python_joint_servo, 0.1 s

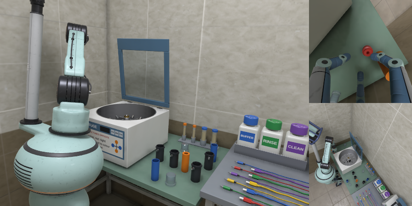R joints -53 40 117 -21 19 -36, 229 352 784, 0 1 -100, -32 95 0, 56, tips 0 -36 147, 31 18 147, -31 18 147. Torso joints 267. Base. Camera -602 -764 1296, 82 52 -24, 54 -84 4
arm.servo_j([-0.925, 0.691, 2.045, -0.365, 0.331, -0.635])
arm.gripper.move(0.056)
arm.move_thumb(0.000, -0.036, 0.147)
arm.move_index(0.031, 0.018, 0.147)
arm.move_middle(-0.031, 0.018, 0.147)
torso.move(0.267)
base.move(0.000, 0.000, 0.000)

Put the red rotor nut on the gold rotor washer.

arm.servo_j([-0.954, 0.715, 2.040, -0.387, 0.318, -0.807])
arm.move_index(0.031, 0.018, 0.146)
